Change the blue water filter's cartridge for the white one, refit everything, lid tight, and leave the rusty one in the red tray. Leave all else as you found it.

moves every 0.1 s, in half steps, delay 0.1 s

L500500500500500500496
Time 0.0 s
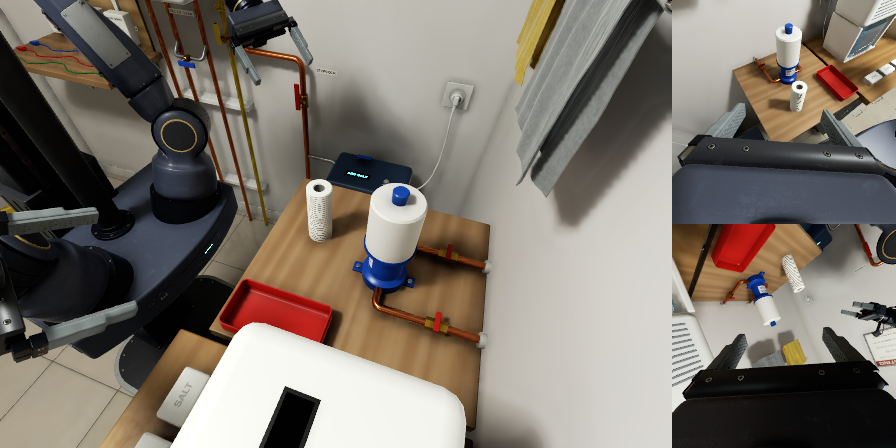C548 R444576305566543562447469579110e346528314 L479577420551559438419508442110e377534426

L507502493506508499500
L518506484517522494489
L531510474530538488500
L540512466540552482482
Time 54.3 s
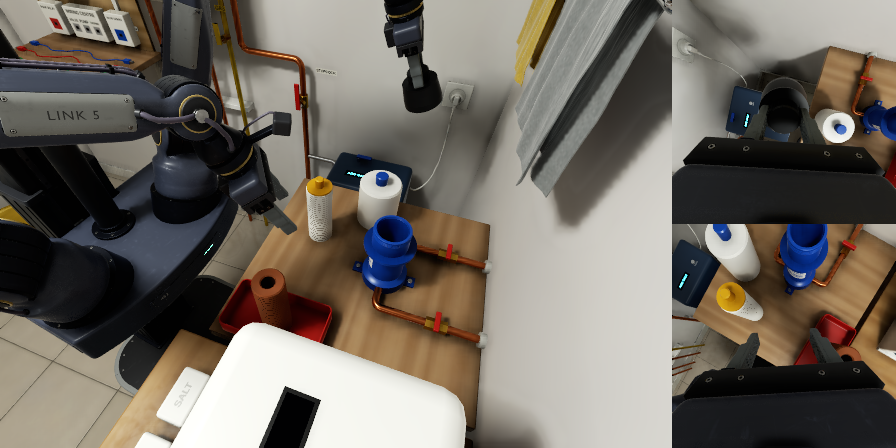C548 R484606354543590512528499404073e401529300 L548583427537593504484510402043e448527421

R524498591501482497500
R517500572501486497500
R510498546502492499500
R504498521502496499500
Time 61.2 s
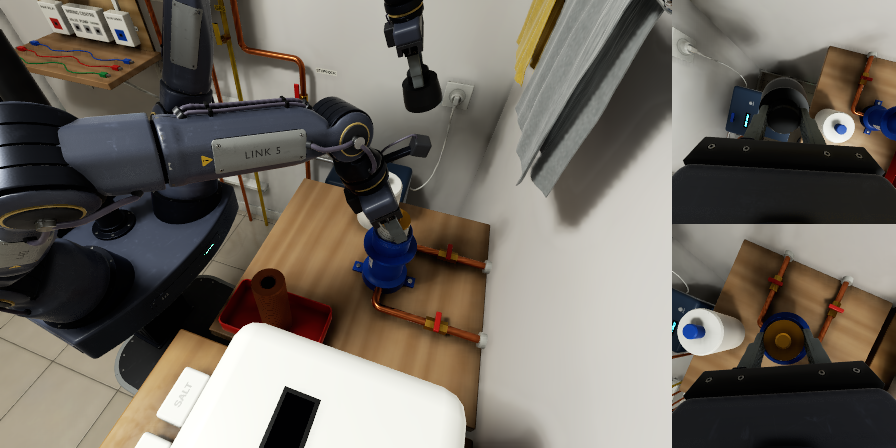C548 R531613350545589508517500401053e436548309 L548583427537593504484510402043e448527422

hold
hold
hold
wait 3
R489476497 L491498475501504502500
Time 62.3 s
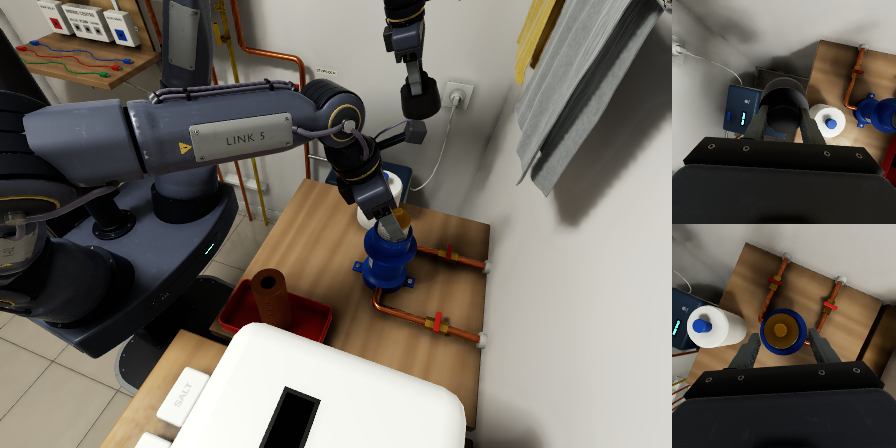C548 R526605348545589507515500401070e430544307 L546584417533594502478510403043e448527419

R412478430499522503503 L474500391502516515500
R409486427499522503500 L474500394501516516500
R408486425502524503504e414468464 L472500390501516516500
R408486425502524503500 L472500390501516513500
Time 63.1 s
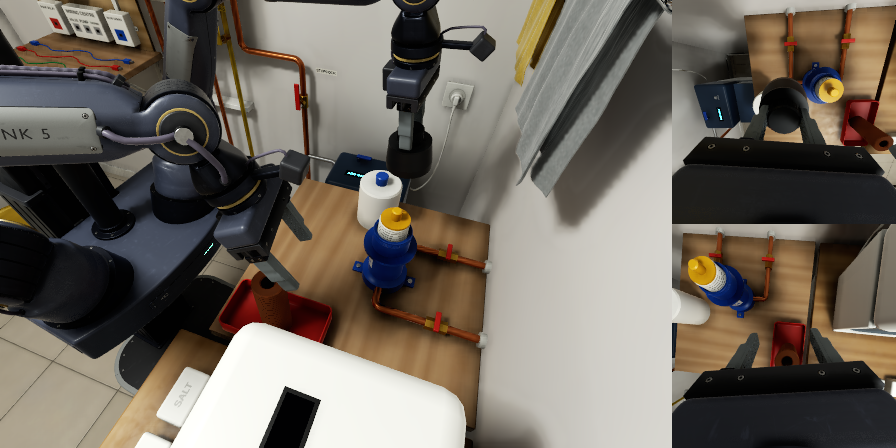C548 R489597318543590493482501402074e392528295 L535584371511599500454505412043e455531398

R409486427499524503503 L475502400501516513500
R411486429499522503500 L482510433501510509500e519530451
R412488430500522504505 L489518464499504506500
R409486430500524504500 L493514485499502503500
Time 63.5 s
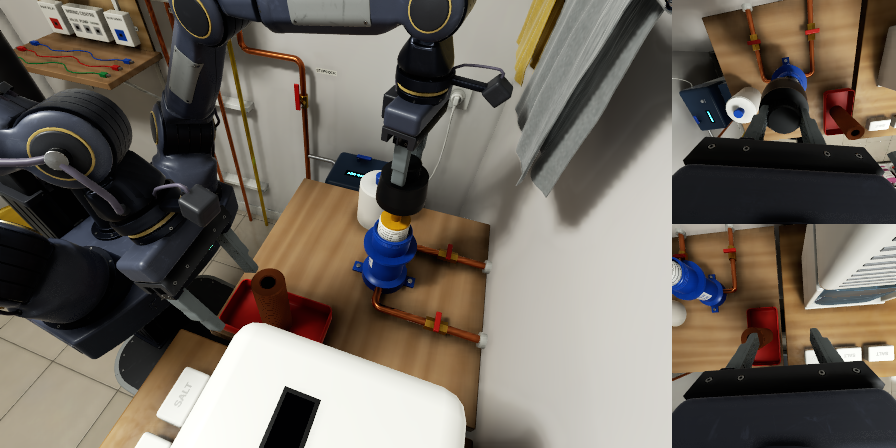C548 R470595302540591486466501406074e371527296 L530585352501600501445501417043e460538386

R409486430499524503500
R412488430499522503500
R416488434499522503500 L499498503
R434490447501518502500
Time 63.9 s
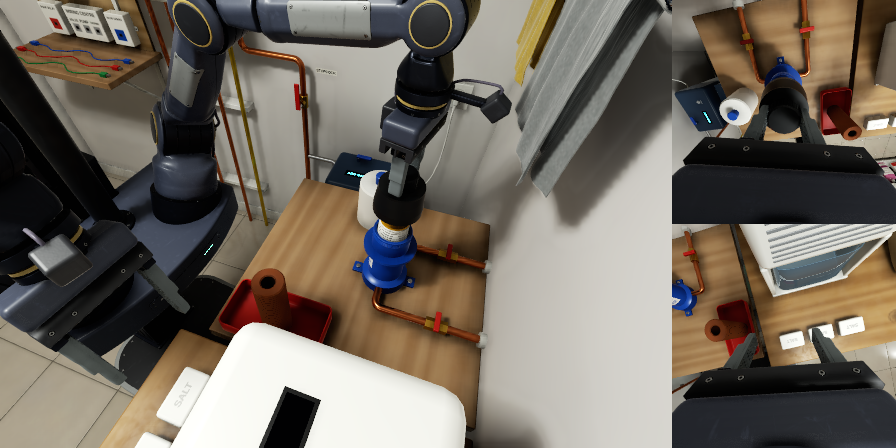C548 R451592287535592480450501413079e353529302 L530587349500600500444500417043e460539384

R453492463501512502500
R477496482
R492498495498502501500
hold
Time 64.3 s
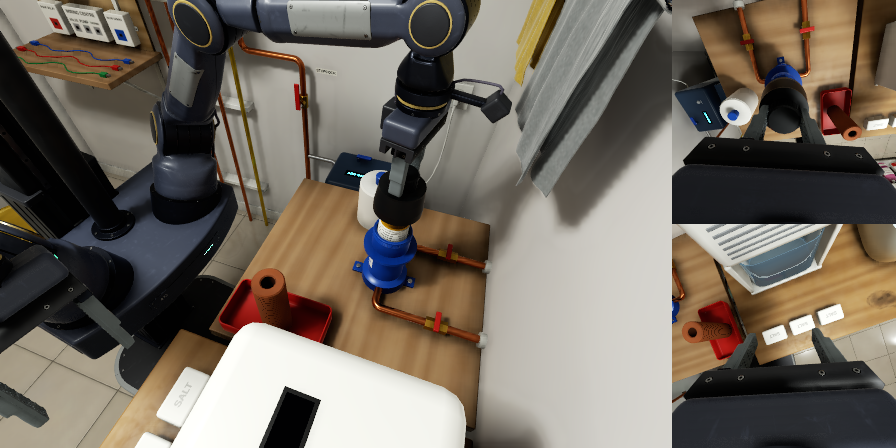C548 R441591278533592478443501418079e345530306 L530588349500600500444500417043e461539384

hold
hold
hold
R498498504 L499498503
R499498506 L499498506
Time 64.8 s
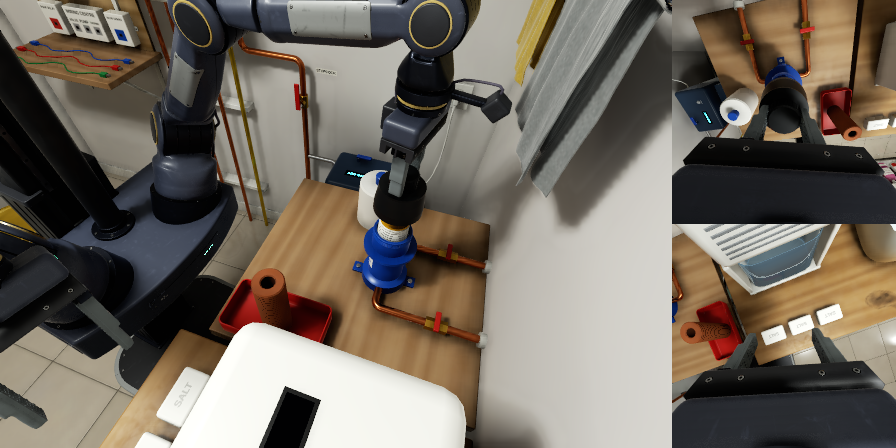C548 R441591278532592477442500418079e345530306 L530588349500600500444500417043e461539384

hold
hold
hold
L499516503
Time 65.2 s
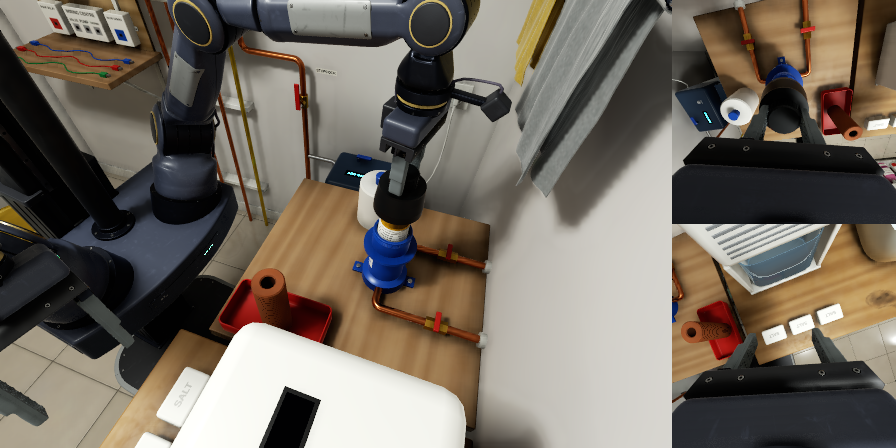C548 R441591279532592477442500418079e345530306 L530587350500600500444500417043e460539385

L501534502
L498548501
L498552501
L497546502
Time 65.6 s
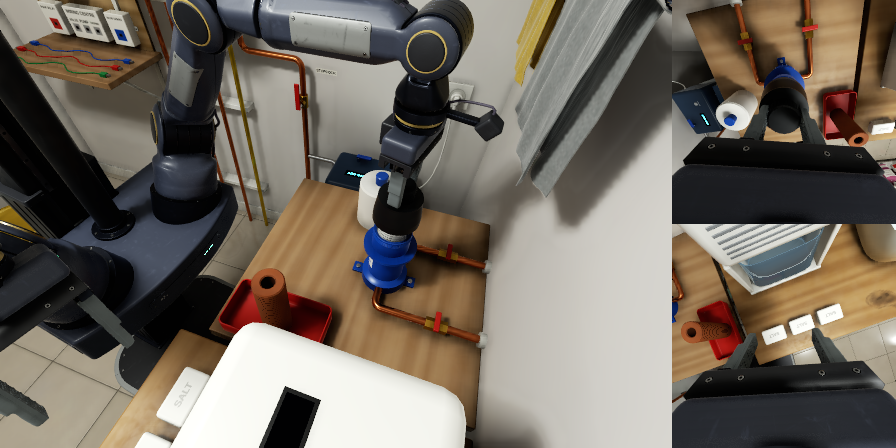C548 R441591279532592477442500418079e345530306 L530596350500600501444500417043e460539385

L498530501
L498520501
L498516501
L498508501
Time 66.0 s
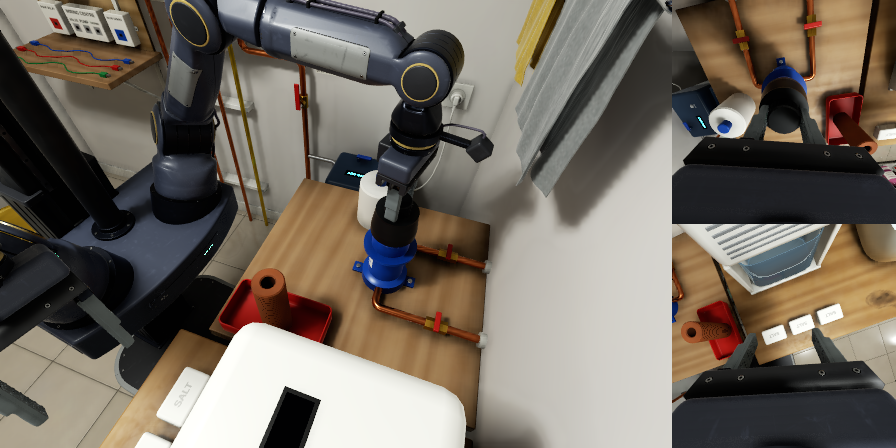C548 R441591279532592477442500418079e345530306 L530603350500600500444500417043e460539384

hold
hold
L499502503500528500500
L499502503500558500500
L499502503500584500500
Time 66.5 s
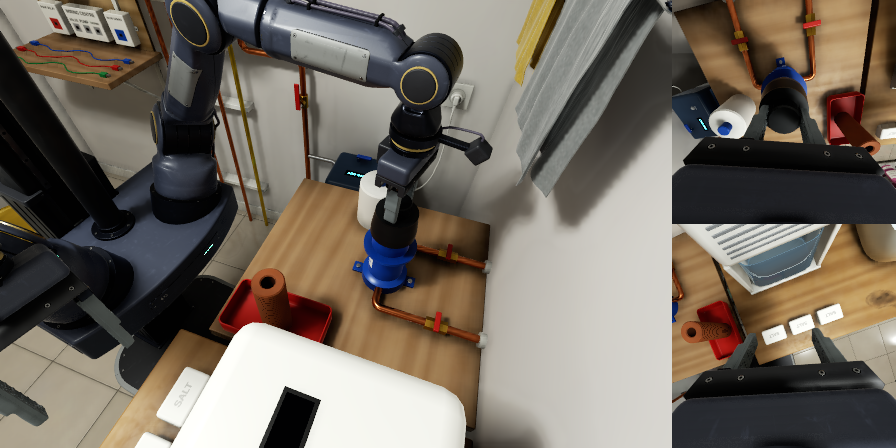C548 R441591279532592477442500418079e345530306 L530603350500600500438500422043e460539384

L499502503500600500500
L499502503500608500500
L499502503500614500500
L499502503500612500500
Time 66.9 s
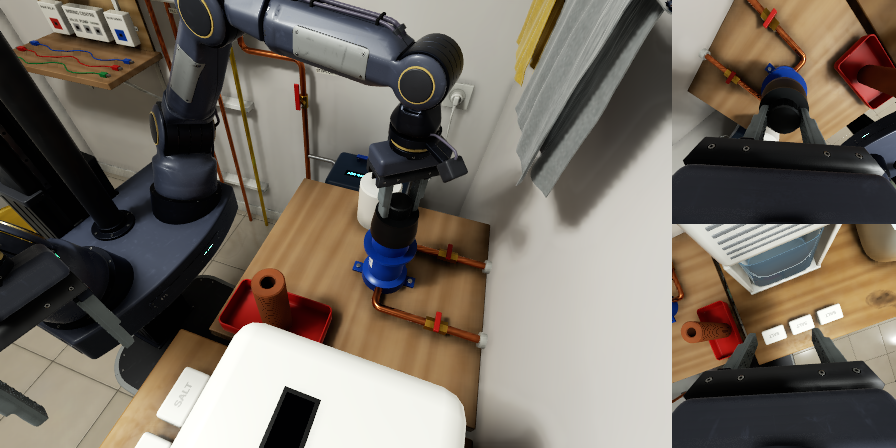C548 R441591279532592477442500418079e345530306 L530603350500600500402500480043e462538389

L499502503500612500500
L499502503500612500500
L499502503500612500500
L501502502500614500500
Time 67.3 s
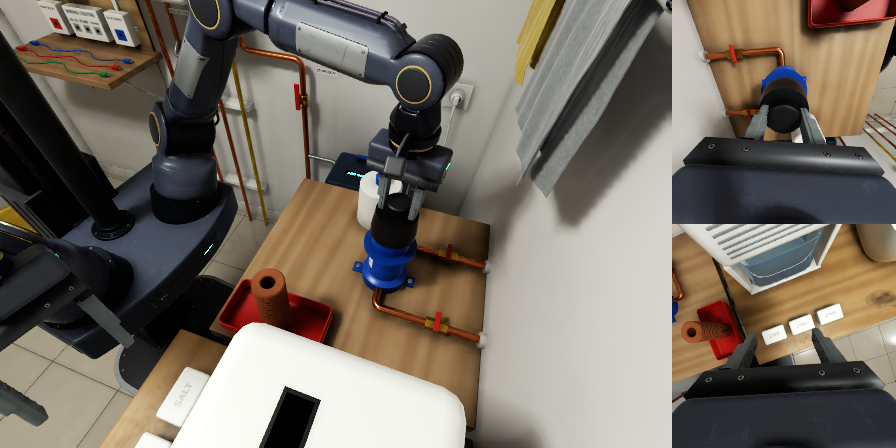C548 R441591279532592477442500418079e345530306 L530603350500600500418500557043e465538393

L501502502500612500500
L501502502500610500500
L501502502502610499500
L501502502502614499500
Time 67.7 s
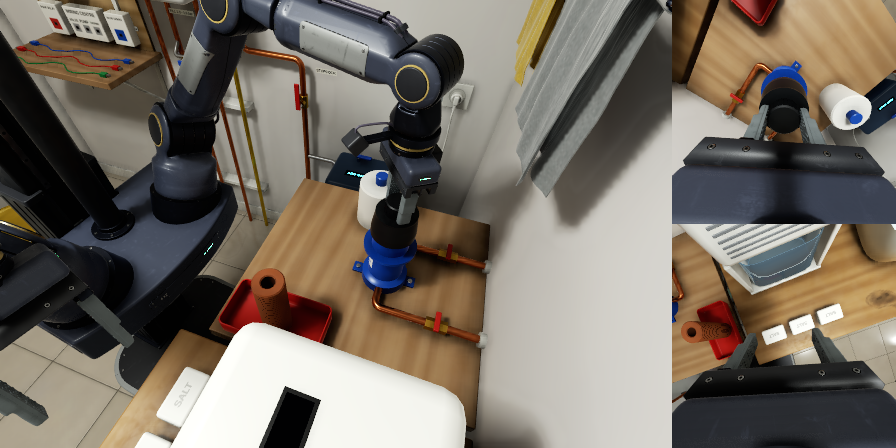C548 R441591279532592477442500418079e345530306 L530603350500600500486500599043e467539397

L501502502502612499500
L501502502502612499500
L501502502502612499500
L500502500502614499500
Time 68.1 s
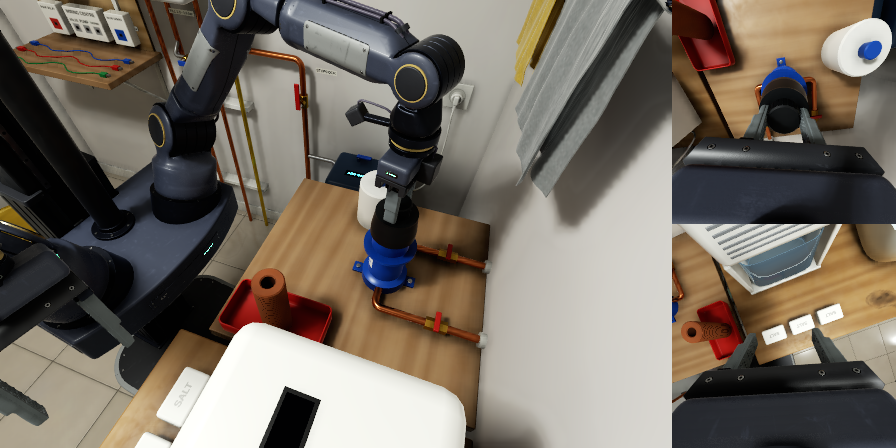C548 R441591279532592477442500418079e345530306 L530603350500600500563500578043e470540400

L500502500502610499500
L500502500502612499500
L500502500502614499500
L500502500500612500500
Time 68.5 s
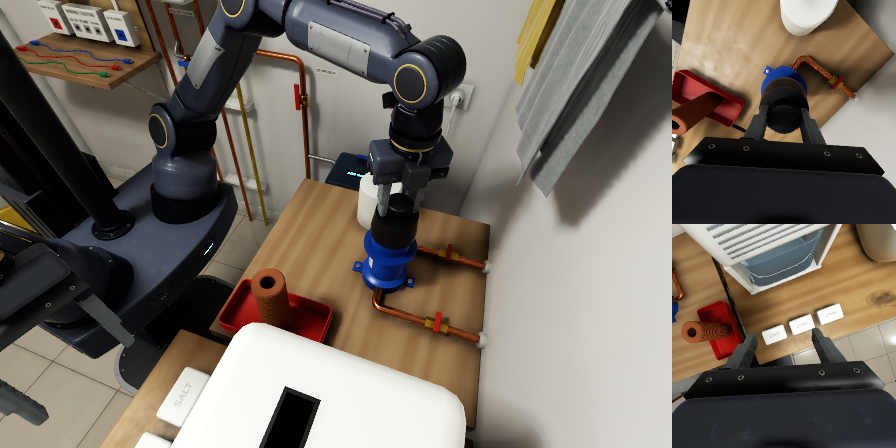C548 R441591279532592477442500418079e345530306 L530603350500600500600500506043e473542403

L500502500500612500500
L500502500500614500500
L500502500500614500500
L500502500500612500500
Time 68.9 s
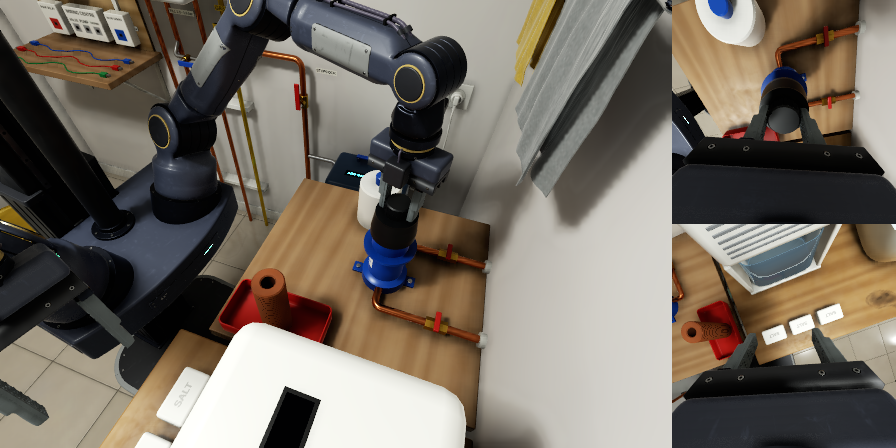C548 R441591279532592477442500418079e345530306 L530604350500600500572500430043e475543406

L498502501500610500500
L498502501500612500500
L498502501500614500500
L498502501500612500500
